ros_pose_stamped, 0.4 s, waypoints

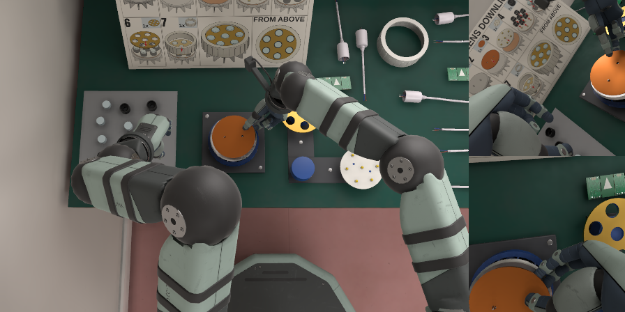R 514 97 62, -42 67 -62, 33 -53 -78, 16, tips 13 25 104, 21 53 105, 5 54 104, -9 34 50. L 450 271 162, -3 -6 -100, -97 25 2, 19, tips 13 -17 104, 13 -62 105, 6 -37 62, -8 -34 56. Base. Camera 202 140 1106, 23 -1 -97, -1 -100 1
right_pose: {position: {x: 0.5145, y: 0.0966, z: 0.0623}, orientation: {x: -0.865, y: -0.248, z: 0.120, w: 0.419}}
right_gripper: {position: 0.0159}
right_thumb: {thumb_x: 0.0125, thumb_y: 0.0249, thumb_z: 0.1038}
right_index: {index_x: 0.0205, index_y: 0.0531, index_z: 0.1054}
right_middle: {middle_x: 0.0048, middle_y: 0.0538, middle_z: 0.1045}
right_ring: {ring_x: -0.0087, ring_y: 0.0342, ring_z: 0.0500}
left_pose: {position: {x: 0.4502, y: 0.2705, z: 0.1624}, orientation: {x: 0.610, y: -0.791, z: 0.015, w: 0.032}}
left_gripper: {position: 0.0192}
left_thumb: {thumb_x: 0.0126, thumb_y: -0.0174, thumb_z: 0.1041}
left_index: {index_x: 0.0130, index_y: -0.0615, index_z: 0.1047}
left_middle: {middle_x: 0.0055, middle_y: -0.0369, middle_z: 0.0619}
left_ring: {ring_x: -0.0084, ring_y: -0.0337, ring_z: 0.0560}
base: {forward: 0.0000, left: 0.0000, turn_left: 0.000}

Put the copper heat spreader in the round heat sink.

right_pose: {position: {x: 0.5233, y: 0.0806, z: 0.0698}, orientation: {x: -0.865, y: -0.248, z: 0.120, w: 0.419}}
right_gripper: {position: 0.0178}
right_thumb: {thumb_x: 0.0126, thumb_y: 0.0244, thumb_z: 0.1048}
right_index: {index_x: 0.0195, index_y: 0.0546, index_z: 0.1054}
right_middle: {middle_x: 0.0048, middle_y: 0.0550, middle_z: 0.1053}
right_ring: {ring_x: -0.0087, ring_y: 0.0338, ring_z: 0.0553}
left_pose: {position: {x: 0.4502, y: 0.2705, z: 0.1624}, orientation: {x: 0.610, y: -0.791, z: 0.014, w: 0.032}}
left_thumb: {thumb_x: 0.0127, thumb_y: -0.0170, thumb_z: 0.1042}
left_index: {index_x: 0.0130, index_y: -0.0617, index_z: 0.1048}
left_middle: {middle_x: 0.0056, middle_y: -0.0368, middle_z: 0.0627}
left_ring: {ring_x: -0.0084, ring_y: -0.0330, ring_z: 0.0554}
